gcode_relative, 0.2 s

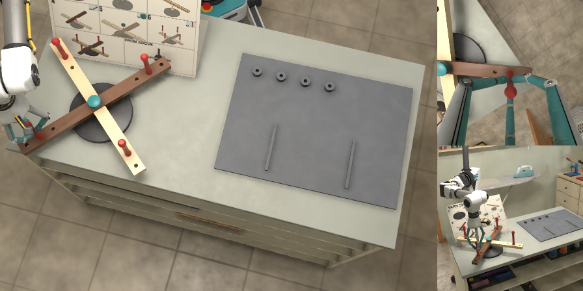R 515 -761 136, 0 -2 -100, -32 -95 2, 8, tips 0 -10 198, 8 5 199, -10 6 199. Base. Camera 1131 -543 1422, -26 13 -96, 47 88 -1

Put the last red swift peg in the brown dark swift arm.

G91 G1 X0.0 Y0.1 Z-3.4 A0.0 B0.0 C0.0 S17.7
